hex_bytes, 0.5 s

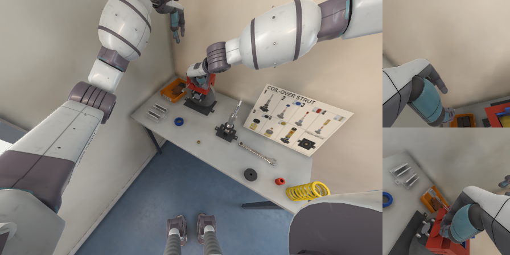R 45 462 580, 24 91 34, -82 0 58, 0, tips 23 48 153, 29 63 155, 9 55 79. L -58 299 755, 15 99 7, -33 12 -94, 23, tips 21 -28 153, 23 -88 155, 9 -54 93. Base. Camera 717, 0 84 54, 100 0 0

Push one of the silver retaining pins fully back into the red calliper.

8737F87C1800800800FED800800800800800800800800800800800800800800800CE48008008008008008008008008008047FE7FE
